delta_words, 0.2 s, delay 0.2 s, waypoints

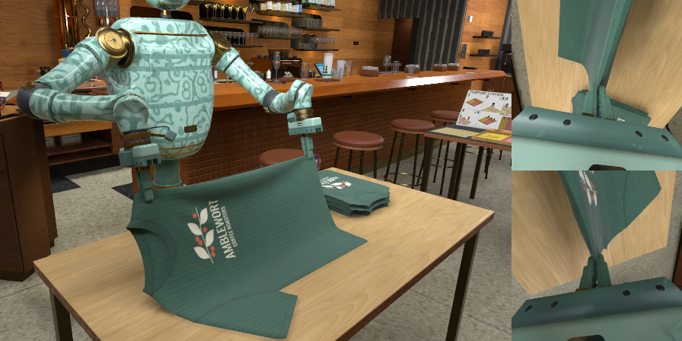R -252 358 921, 18 97 -18, 67 -26 -70, 4. L 189 358 1342, 17 97 -18, -67 25 70, 3. Base. Camera 597, 1 30 95, 100 -3 0

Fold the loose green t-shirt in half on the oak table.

R up 2 near 1 tipaway 0 close 4 L up 1 tipaway 0 close 3
